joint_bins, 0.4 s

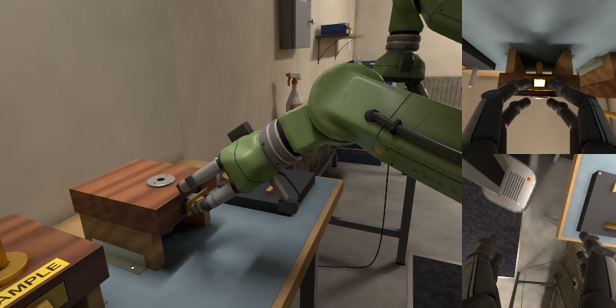R joints 5 -62 91 89 120 158 82, 344 -183 989, 3 12 -99, 88 47 8, 126, tips 18 -74 147, 18 74 147, -18 74 147, -18 -74 147. L joints -10 -46 36 115 135 64 104, 473 232 952, 80 24 -55, -29 96 0, 27, tips 19 22 147, 18 -21 147, -18 -22 146, -18 22 147. Torso joints 748. Base. Camera 112 502 1157, 69 -65 -31, -70 -71 -6

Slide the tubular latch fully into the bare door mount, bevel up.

128 128 128 128 128 128 128 255 128 128 128 128 128 128 128 128 128 128 128 128 134 136 129 121 134 127 121 55 128 128 128 128 128 128 128 128 128 128 128 128 128 128 128 128
